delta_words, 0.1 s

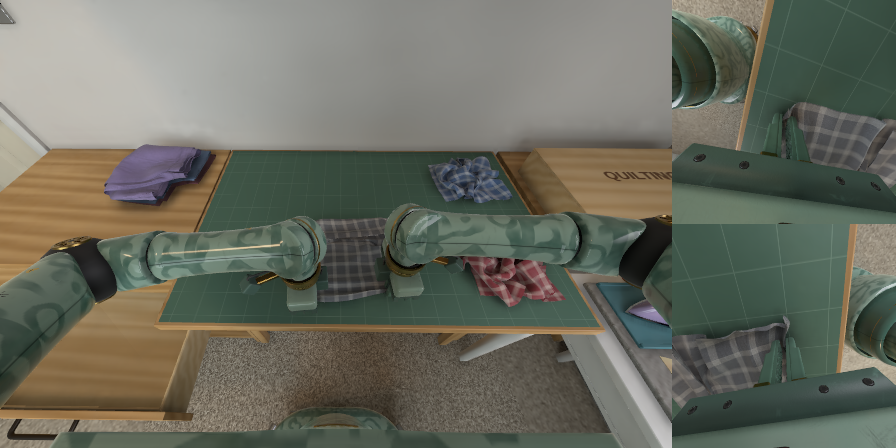R 119 509 227, -1 100 2, 9 2 -100, 8. L -59 510 203, 0 100 2, -8 -2 100, 8. Base. Head 0 52. Camera 1323, 0 78 62, 100 0 0

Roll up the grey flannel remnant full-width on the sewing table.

R up 3 tipaway 0 open 1 L up 3 away 1 open 1 B500500500 E500500
